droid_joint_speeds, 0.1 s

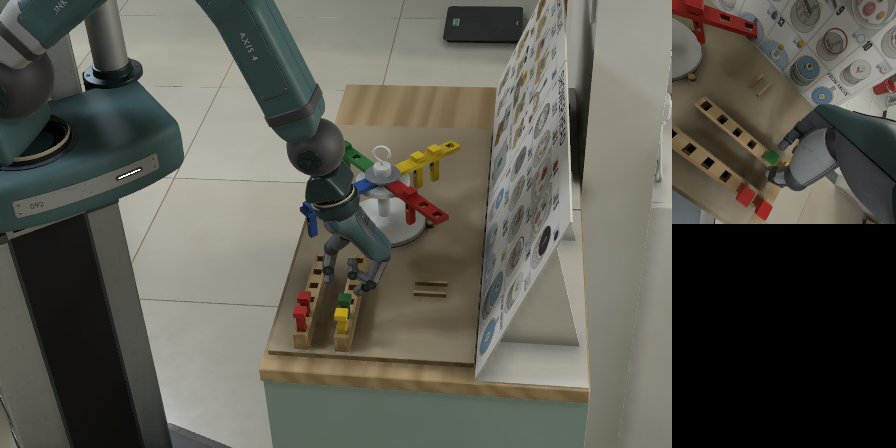R joints -47 40 118 8 -4, 349 328 101, -24 -31 -92, 59 71 -39, 16, tips 15 25 124, 15 69 126, 7 43 74. Torso joints 734. Base. Camera 1385 -233 1061, -71 38 -59, 51 86 -6

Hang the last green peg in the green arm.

[-0.01, 0.23, -0.13, -0.04, 0.02, 0.83, 0.000, 0.000, 0.000, 0.000, 0.000, 0.000, 0.000, 0.000, 0.000, 0.000, 0.000, 0.000, 0.00]
